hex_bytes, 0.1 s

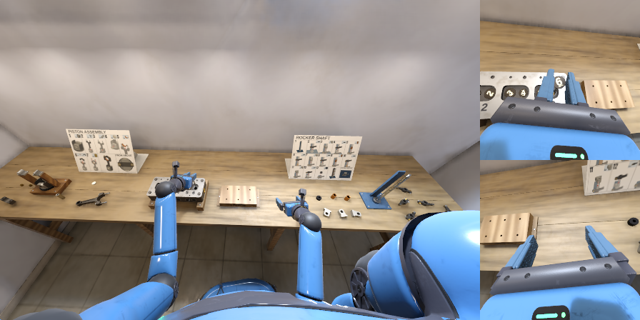R 242 738 392, -7 65 76, 100 0 10, 94. L -256 684 506, 16 61 78, 98 0 -19, 24. Base. Camera 906, 0 74 67, 100 0 0

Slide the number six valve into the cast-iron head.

8008008008008008000007F47F18058058017F9D5F800800800
